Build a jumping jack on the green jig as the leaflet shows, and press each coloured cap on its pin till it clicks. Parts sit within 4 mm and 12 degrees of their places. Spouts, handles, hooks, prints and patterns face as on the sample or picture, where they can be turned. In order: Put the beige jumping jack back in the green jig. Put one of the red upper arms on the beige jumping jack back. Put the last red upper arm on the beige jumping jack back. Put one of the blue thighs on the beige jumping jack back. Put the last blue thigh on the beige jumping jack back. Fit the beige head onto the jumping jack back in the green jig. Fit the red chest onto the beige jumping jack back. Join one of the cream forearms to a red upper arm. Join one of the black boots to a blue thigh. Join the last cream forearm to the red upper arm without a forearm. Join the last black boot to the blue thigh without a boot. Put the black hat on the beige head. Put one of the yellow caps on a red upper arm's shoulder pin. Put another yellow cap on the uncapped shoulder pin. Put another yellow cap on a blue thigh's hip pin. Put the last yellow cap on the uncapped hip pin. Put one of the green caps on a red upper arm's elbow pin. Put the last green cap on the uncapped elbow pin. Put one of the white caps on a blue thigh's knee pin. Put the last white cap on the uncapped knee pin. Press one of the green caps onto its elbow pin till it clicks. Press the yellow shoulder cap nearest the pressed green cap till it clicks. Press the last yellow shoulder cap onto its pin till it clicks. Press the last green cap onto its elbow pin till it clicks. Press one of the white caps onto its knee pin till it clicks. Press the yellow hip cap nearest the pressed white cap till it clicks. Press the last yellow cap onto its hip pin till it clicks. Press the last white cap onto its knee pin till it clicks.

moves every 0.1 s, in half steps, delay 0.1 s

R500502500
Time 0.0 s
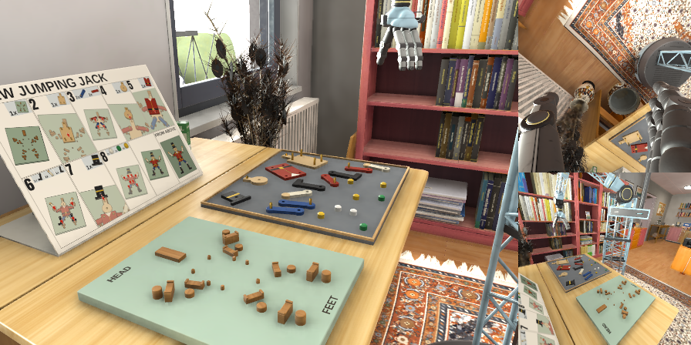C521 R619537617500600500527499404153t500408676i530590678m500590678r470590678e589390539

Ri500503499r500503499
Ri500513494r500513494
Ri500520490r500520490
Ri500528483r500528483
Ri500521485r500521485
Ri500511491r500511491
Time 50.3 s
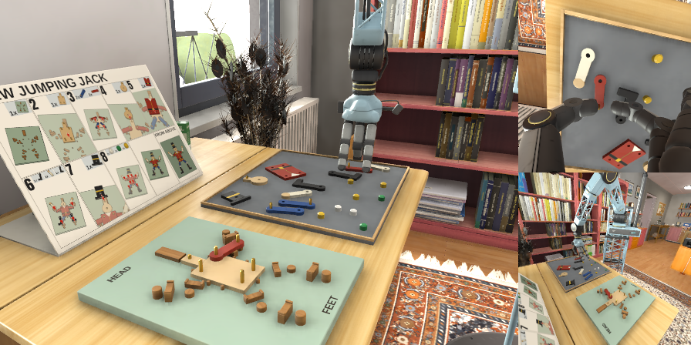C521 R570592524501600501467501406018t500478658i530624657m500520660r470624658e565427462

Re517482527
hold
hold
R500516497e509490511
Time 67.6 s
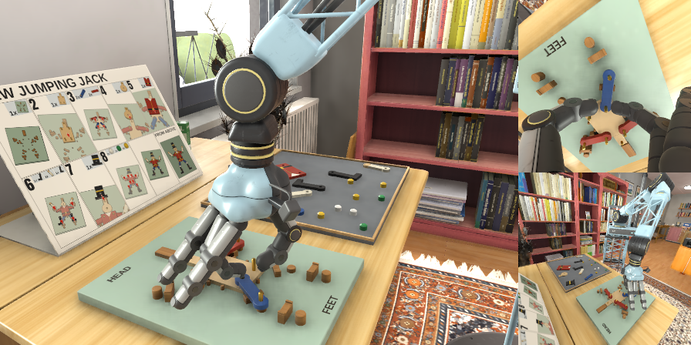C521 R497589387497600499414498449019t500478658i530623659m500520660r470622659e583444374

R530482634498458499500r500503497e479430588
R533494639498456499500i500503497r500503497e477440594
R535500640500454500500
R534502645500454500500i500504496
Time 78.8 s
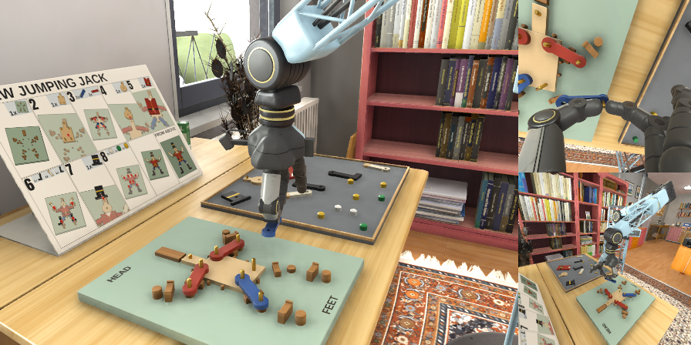C521 R508586424501600505530495595003t500485658i530613666m500511660r470613666e586456365

R511504454500566497500e525514471
R511504454501564496500e524514473
R511502454501564496500e523514475
R509502453501564496500e521514478
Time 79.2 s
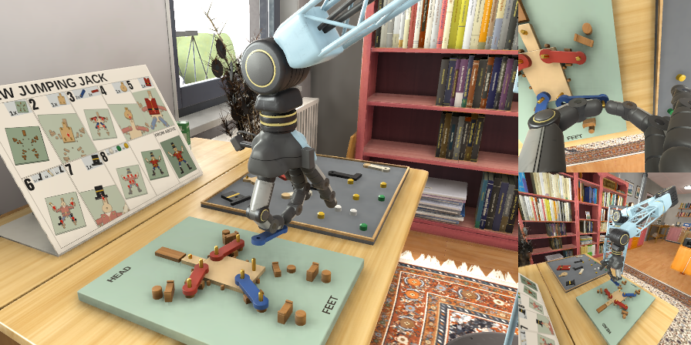C521 R510586414506600504570493571003t500485658i530613666m500511660r470613666e591460358

R510502455501564496500e522510479
R509504457502560494500e517510483
R508506461503554495500e516510484
R507508466503548495500e515508486
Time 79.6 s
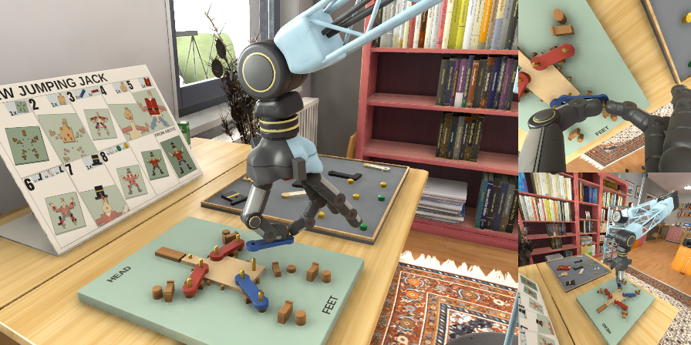C521 R512586405510599502593490535003t500485658i530613666m500511660r470613666e594465354

R507512473502536497500e513504489
R504514481501524498500e507504493
R501512491501512498500
R501506498498504499500
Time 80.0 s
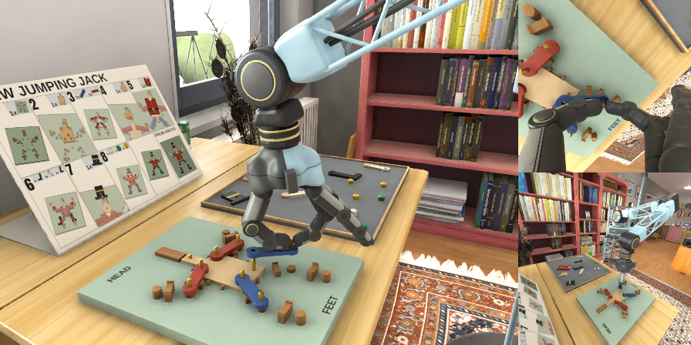C521 R513588400512599502599487511003t500485658i530613666m500511660r470613666e596468351

hold
hold
hold
hold
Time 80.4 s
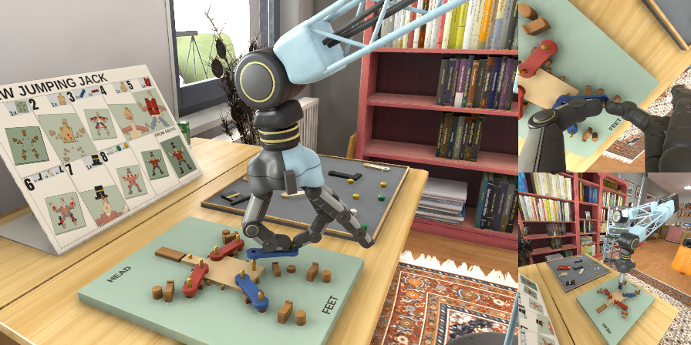C521 R513588400513599501599487511003t500485658i530613666m500511660r470613666e596469351

R500510500
R500516500
hold
hold
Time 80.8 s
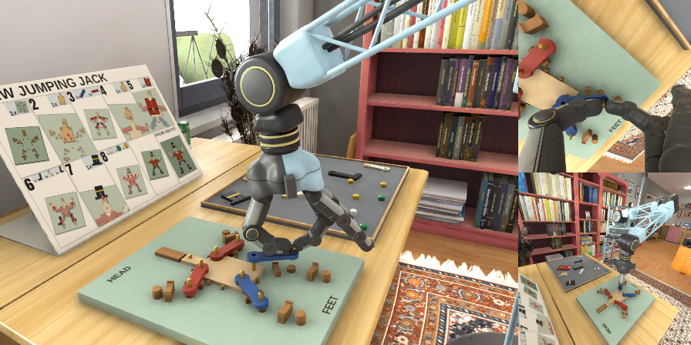C521 R513590400513599501599487511003t500485658i530613666m500511660r470613666e595469351

R499502502502500501500
hold
R500504500500500500500
R500512500498500499500
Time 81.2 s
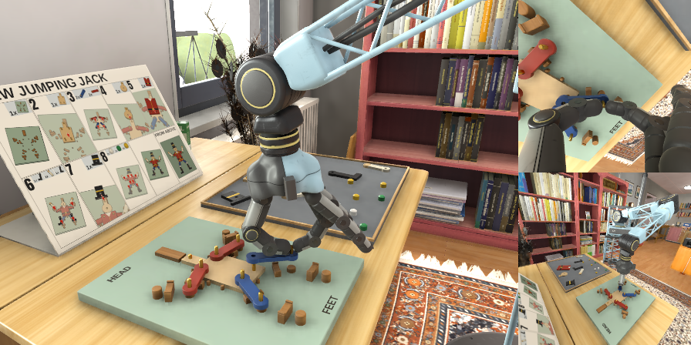C521 R513590400512599502599487511003t500485658i530613666m500511660r470613666e596470351

R500522500
R500526500498500499500
R500522500
R499514502497500500500
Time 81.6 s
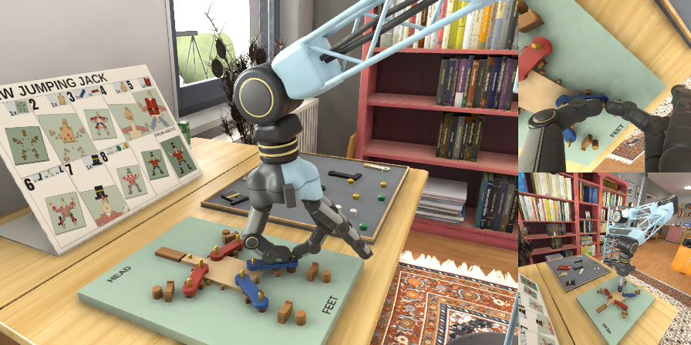C521 R513594400513599501598487511003t500485658i530613666m500511660r470613666e594471352

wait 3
Rm500498499r500499500
Rt500501500m500499500r500499500
Rt500499500m500501500r500501500
hold
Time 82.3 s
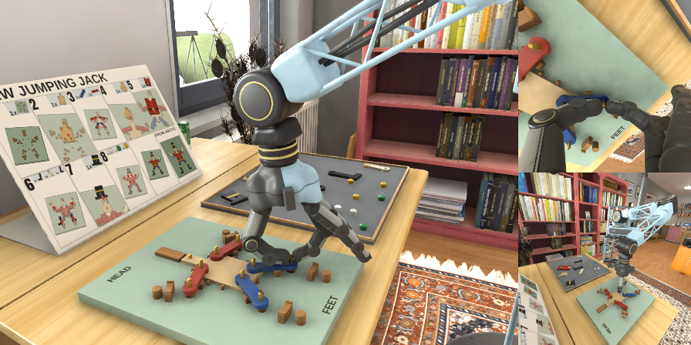C521 R513595400513599500599487511003t500485658i530613666m500511660r470612667e593472353

Rt500498500m500501500
Rm500501500
Rt500496500m500504500
hold
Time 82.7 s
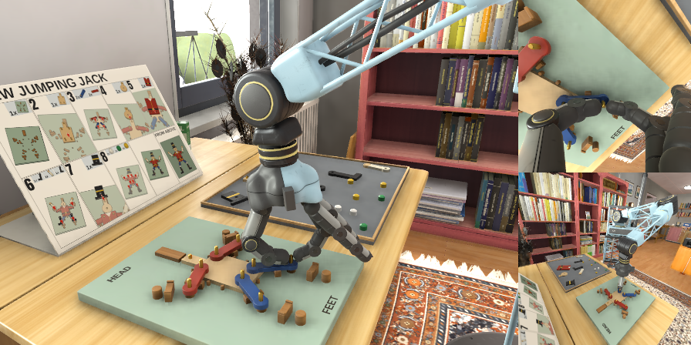C521 R513595400513599500599487511007t500483658i530613666m500513660r470614666e593472353

Rt500498500i500505496m500504500r500505496
Ri500508494
R500498500i500509493r500505496
R502476501500500503500i500507494r500505496e517476493
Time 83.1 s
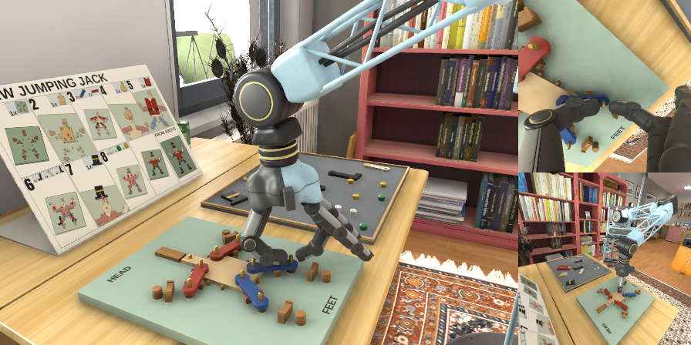C521 R513595400513599500599487511013t500480658i530619662m500517660r470616664e593472353

R503452500501500508500r500505496e531460488
R504440498501500516500i500503498r500505496e548444480
R503444500502498521500r500505495e555444478
R502468501501500516500
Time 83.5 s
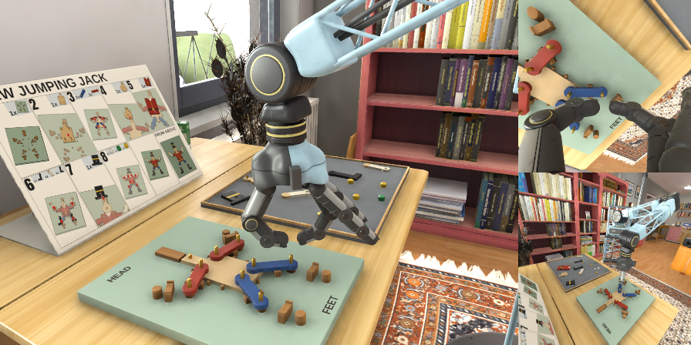C521 R513585400505600500599495511014t500480658i530624657m500517660r470621660e598466350

R500488500r500504496
Rr500503497
Rr500503497
Rt500500501r500505496
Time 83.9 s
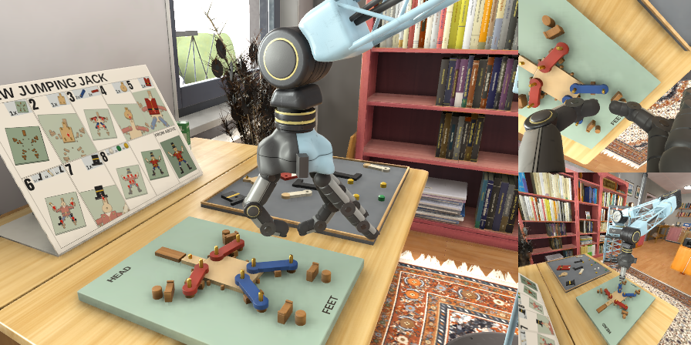C521 R513582400500600501599500511014t500480658i530625657m500517660r470620661e603462348

Rt500492508m500508507
Rt500472519m500531518r500505496
Rt500444520m500550519r500504497
Rt500441511m500557510r500502498
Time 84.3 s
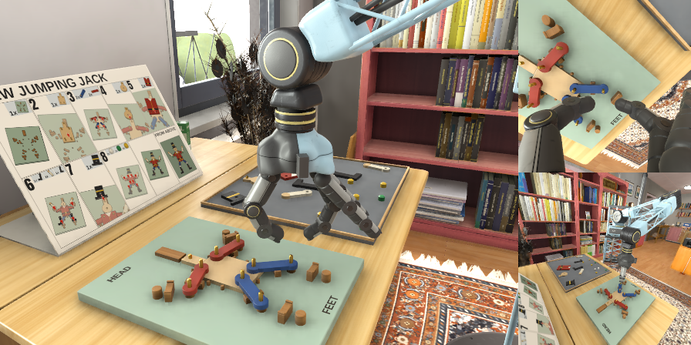C521 R513582400500600501599499511047t500465671i530625657m500536674r470623658e603462348

Rt500454500m500540501
Rt500474496m500525497
Rt500487497r500502498
hold
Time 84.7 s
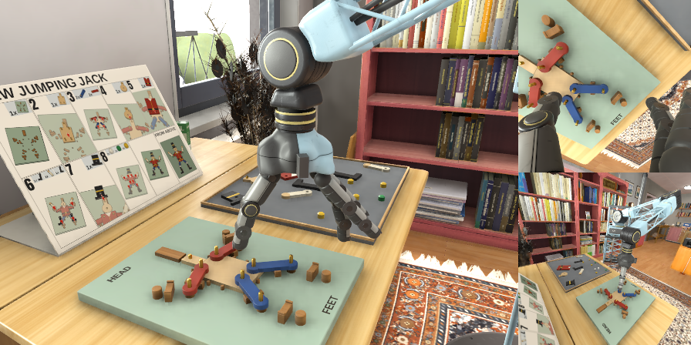C521 R513582400500600501599499511153t500411677i530625657m500587679r470623659e603462348

R500502503500498500500t500500499m500499499r500502498
R500502514500496500500t500505500m500494500
R497500528500492500500t500508500m500492500
R493496544500488500500t500509500m500491500
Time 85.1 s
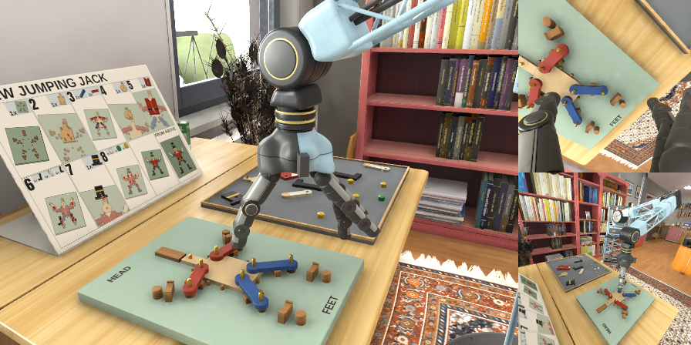C521 R513582402500600501599499513151t500412677i530625657m500585678r470622660e602462349

R492494556500484500500t500510499m500490499e478484521
R491494565500480500500t500509499m500490499
R492494566500480500500t500507499m500490499
R490494569500480500500t500506499m500490500
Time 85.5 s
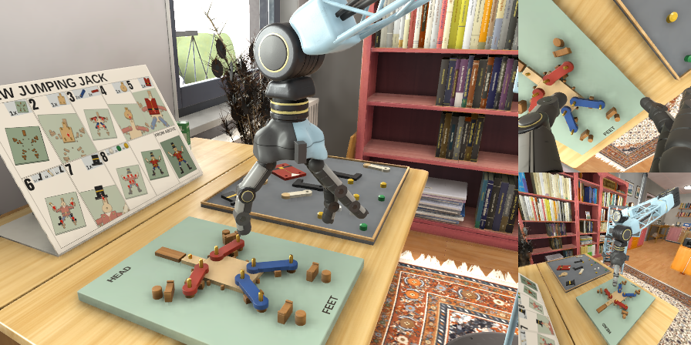C521 R511581413500600501597499525126t500423676i530625657m500572678r470622660e597460353

R492494570500480500500t500506500m500489501e470484532
R491496575500478500500t500507500m500489501e470486532
R491496575502478501500t500508500m500488500e467486536
R489496578500478500500t500509500m500489500e464484541
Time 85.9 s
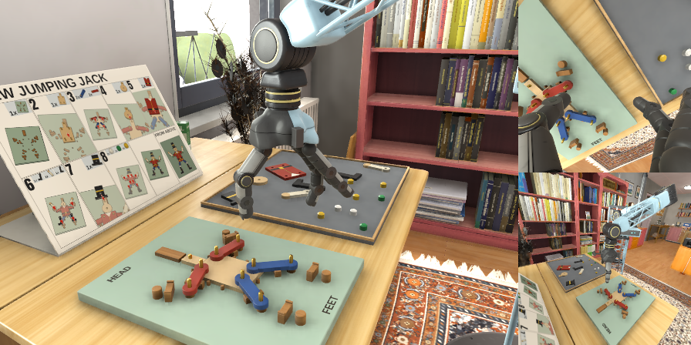C521 R510579427500600500592499540107t500430676i530625657m500559678r470622660e589458360

R489498581500476500500t500509500m500489500e463484545
R488498585500474500500t500509500m500489500e461486548
R488498585500474500500t500509500m500489500
R488500590502474501500t500509500m500489500
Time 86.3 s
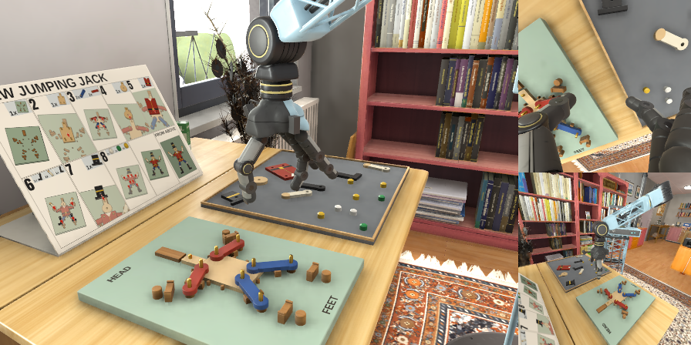C521 R508578444500600500583499555083t500439676i530625657m500546678r470622660e581457370

R488504592502474501500t500509500m500488500e459490557
R488504592500474500500t500509500m500488500e461492558
R489506591500474500500t500510500m500488500e461498558
R488508592500474500500t500511500m500494500
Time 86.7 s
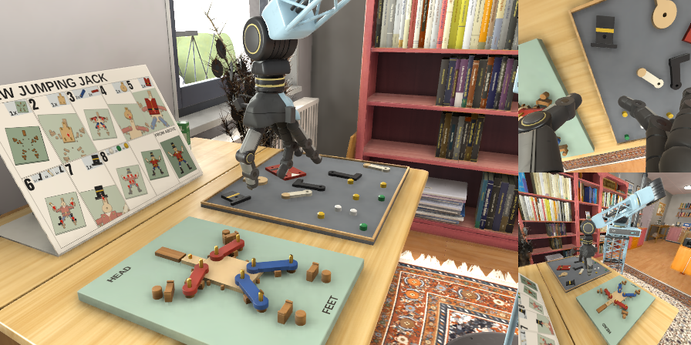C521 R505579462500600500571500570060t500449676i530625657m500532678r470622660e571456382

R488510592500472500500t500512500m500495500
R488512592502472501500t500512500e464500568
R488514590502474501500t500512500e466504564
R489516588502474501500t500512500e468506566
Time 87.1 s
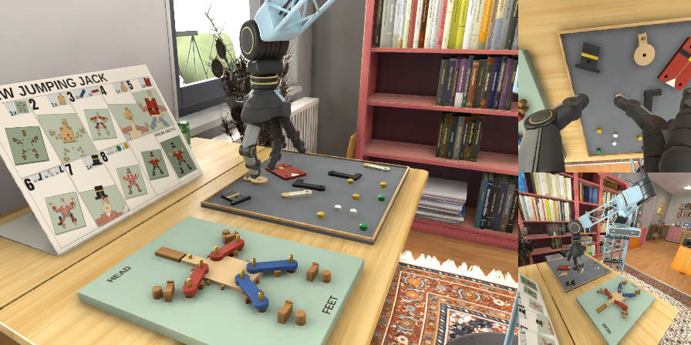C521 R503581481501600500556499583041t500462676i530625657m500526678r470622660e562458396

R489516588500474500500t500506498i500498502m500490497r500502498e470504570
R491520585500476500500t500501500i500500499m500500499r500503497e472510566
R490522576499478502500t500502500m500502500e476510561
R491526565500480503500r500505496
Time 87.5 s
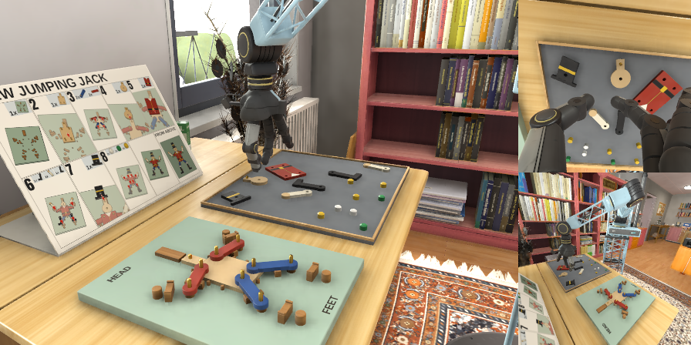C521 R501584499501600500540500592029t500470675i530623659m500522677r470621660e555461410

R493528554502484501500t500503500i500503497m500502501
R496528534i500503497r500503497
R497524515500496500500i500503497
R500516503
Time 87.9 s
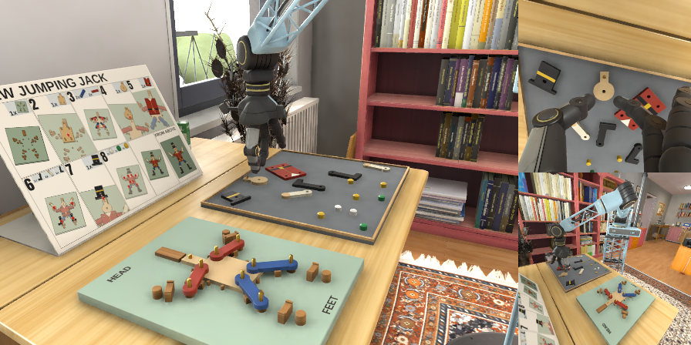C521 R500589508501600500531500595030t500472676i530620662m500525678r470625657e551465420

Ri500503497
Ri500506494
hold
Ri500507494
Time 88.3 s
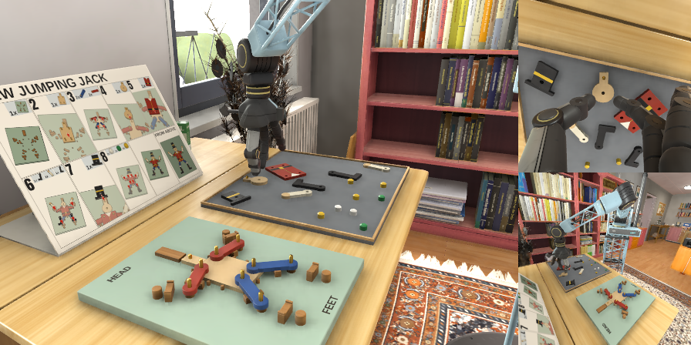C521 R500590508500600500531500595030t500472676i530618663m500525678r470625657e551466421

hold
R500508500i500503497
R500522500i500503497
R500532500500498500500
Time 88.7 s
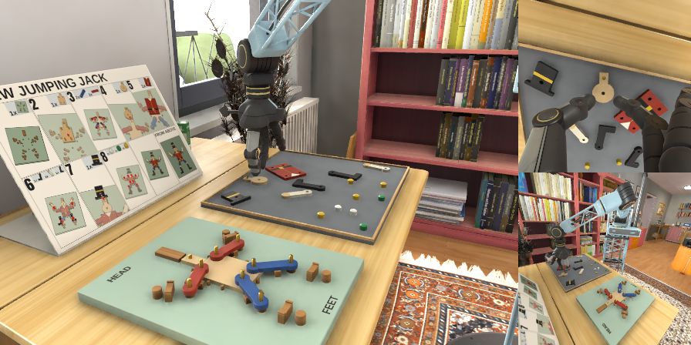C521 R500591508500600500531500595030t500472676i530622660m500525678r470625657e551466421

R499532502i500505496
R500522500e500506497
Ri500503497
hold
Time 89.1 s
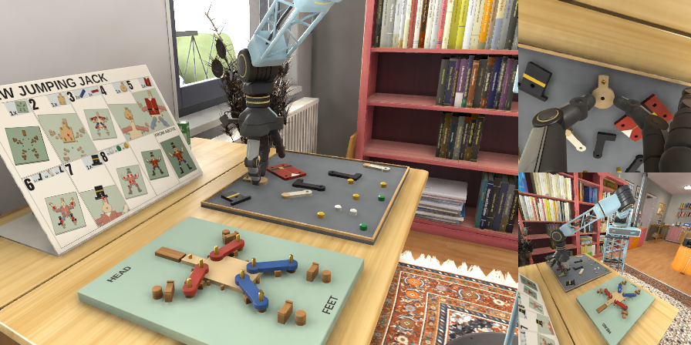C521 R500596509501600500530500595030t500472676i530624657m500525678r470625657e550470422

R500502500
hold
Rt500503500m500496500
Rt500505500m500495500
Rm500495500
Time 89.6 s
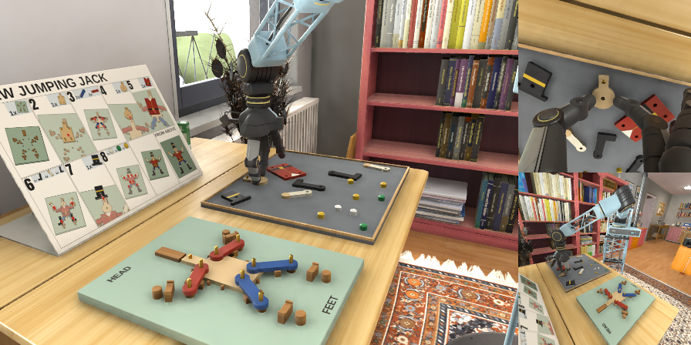C521 R500596508500600500530500595027t500474676i530625657m500524678r470625657e550470422

Rt500504500m500495500
Rt500501500m500495500
Rm500499500
Rt500503499i500498502m500494498r500498502
Rt500505498i500493506m500492497r500493506
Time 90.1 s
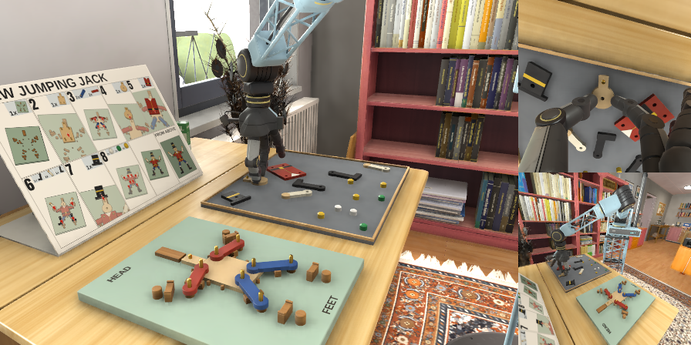C521 R500596509500600500530500595022t500476676i530625657m500521679r470625657e550470422

R500498500i500493506r500493506
R500486500i500492506r500492506
R497464493i500492506r500492506
R493440478i500492506r500492506e518454471
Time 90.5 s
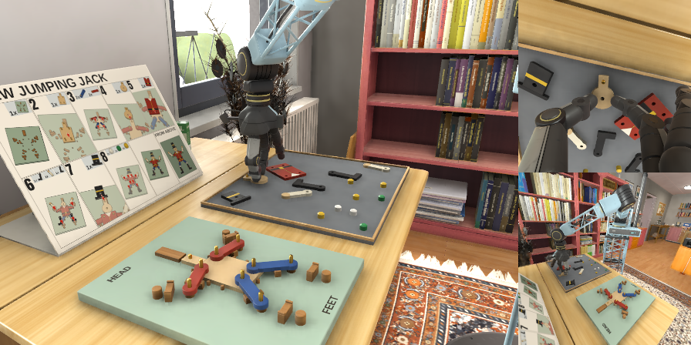C521 R500594508500600500530500595022t500476676i530616664m500521679r470616664e550469422

R486436448500502500500i500492505r500492505e526454450
R473446410500506500500i500492505r500492505e532462427
R462464377500508500500i500493504r500493504e537472413
R457474361501508498500i500493504r500493504e539480410
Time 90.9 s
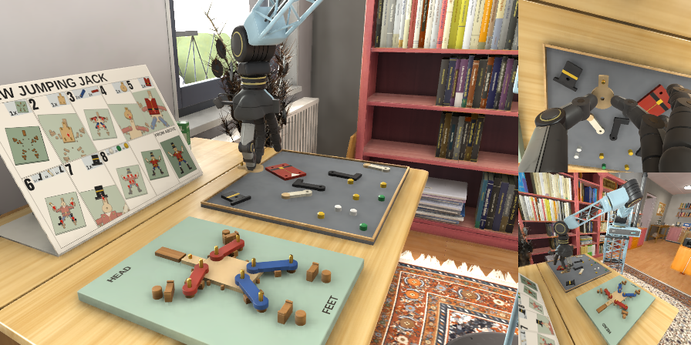C521 R496582495500600500533500595022t500476676i530607670m500521679r470607670e554462413

R457482357501506498500e539488415
R457488357500506500500e540492420
R457492357499508502500e538498426
R457496357499508502500e536504432
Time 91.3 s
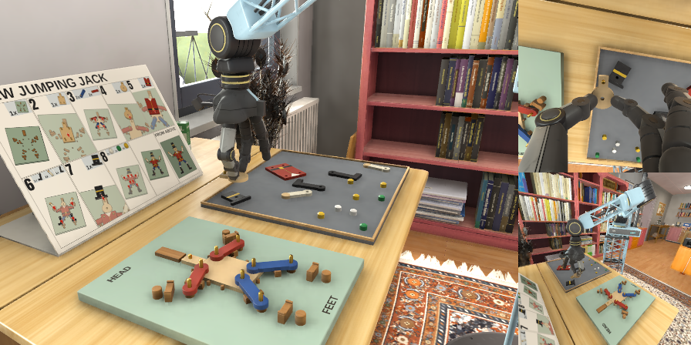C521 R487578466500600501538499593022t500476676i530601673m500521679r470601673e562461395

R456500358498508499500e534510438
R456502358498506499500e531514446
R457506361500506500500e528516451
R461508365499506502500e523518457
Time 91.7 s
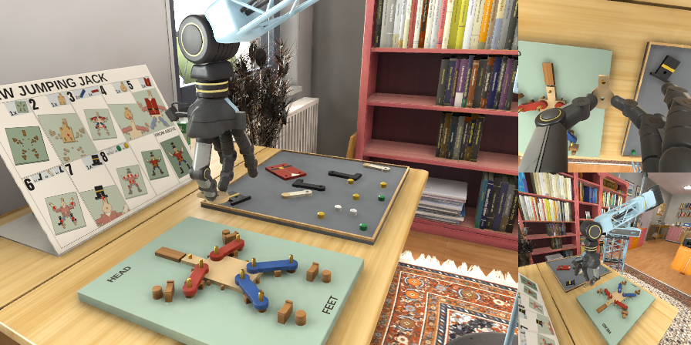C521 R478578437500600501542499591022t500476676i530601673m500521679r470601673e568465382

R463516376499506502500e517524466
R467530391499506502500e511530474
R475542418497504500500e503532485
R486550454
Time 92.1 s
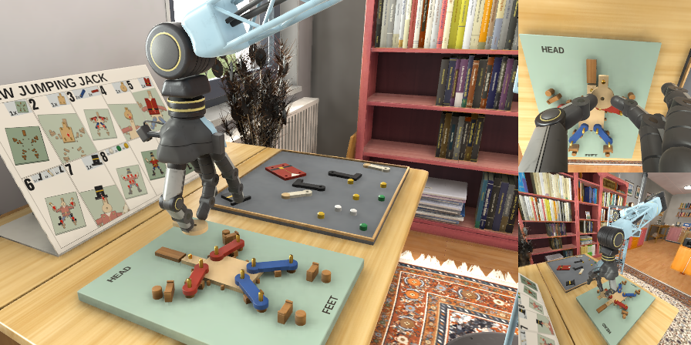C521 R470581413500600502547499589022t500476676i530601673m500521679r470601673e572472375

R493542483499502502500
R497524498
hold
hold
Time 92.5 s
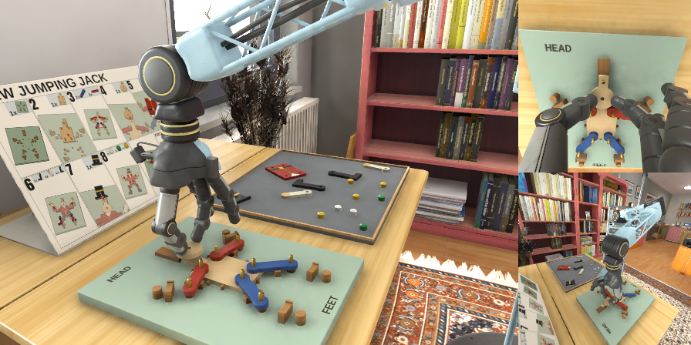C521 R469588409500600501547499588022t500476676i530601673m500521679r470601673e571478374

hold
hold
R500508500500498500500
R500512500500496500500
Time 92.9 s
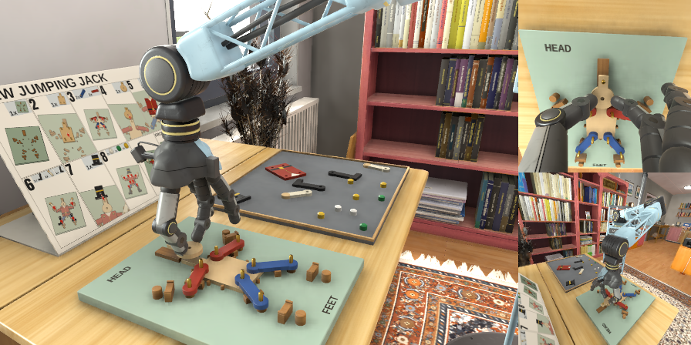C521 R469588409500600501547499588022t500476676i530601673m500521679r470601673e571477374

R500514500
R500512500
hold
hold
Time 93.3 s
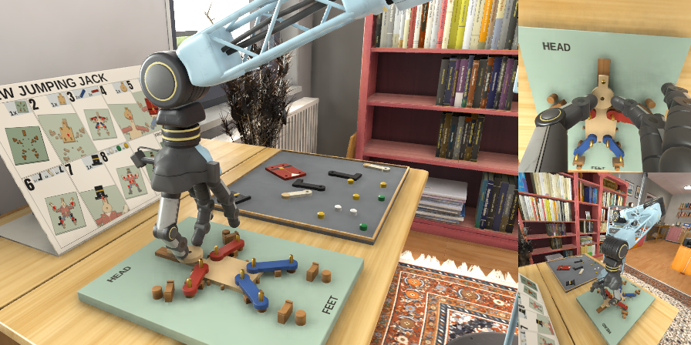C521 R469590409500600501546499589022t500476676i530601673m500521679r470601673e571478374

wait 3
R500506500
R500510500
hold
hold
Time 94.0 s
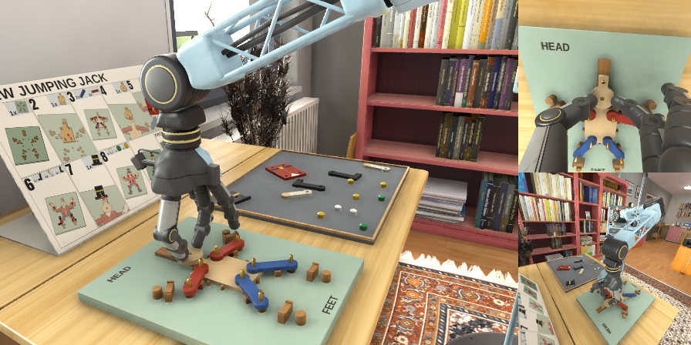C521 R469591409500600501546499589022t500476676i530601673m500521678r470601673e571479374

hold
Ri500501499m500493497r500501499
R500502500t500501499i500511494m500498498r500511493
Rt500498500i500519488m500504500r500516490
Rt500496500i500518487m500505500r500516489
Ri500511491m500506500r500513490
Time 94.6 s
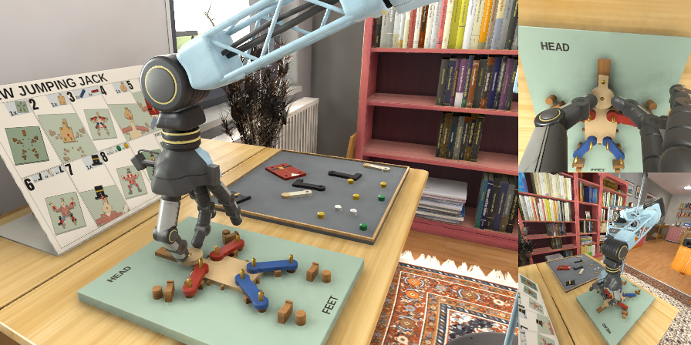C521 R469591409500600501546499589024t500475676i530615665m500522678r470613666e570479374

Ri500507493m500503500r500510492
Ri500505496
hold
R502496501500498500500t500498500m500502500
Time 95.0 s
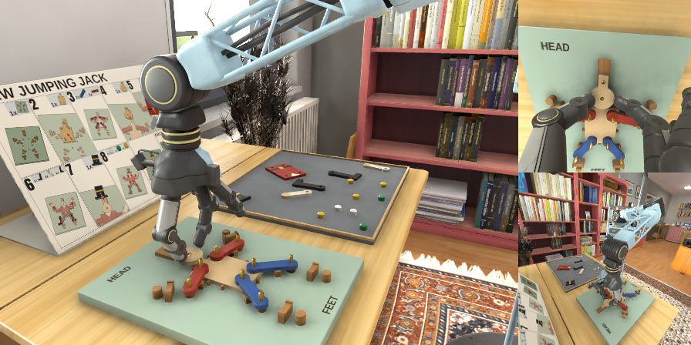C521 R469591409500600501546499589031t500472676i530625657m500526678r470625657e570479374

R502476504500496500500t500495500m500505500
R507454515500490500500t500491500m500509500
R518446547500472500500t500489500m500510500e507440507
R532450579500452500500t500492500m500508500e503432517
